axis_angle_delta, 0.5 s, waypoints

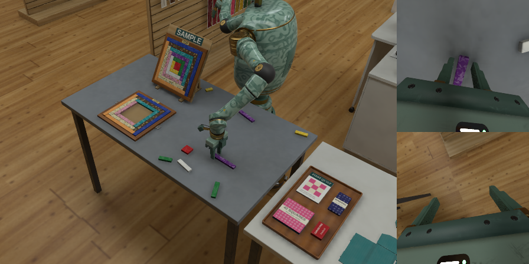R 492 -516 155, 33 -19 -93, -43 -90 3, 110. L 1 652 20, 0 0 -100, -27 -96 0, 38. Base. Camera -474 1837 1313, 32 -67 -67, -90 -44 0

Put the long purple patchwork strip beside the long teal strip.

right position: 0.0 0.0 0.0
left position: 0.0 0.0 0.8; gripper: 1.1
base: 0.0 0.0 0.0
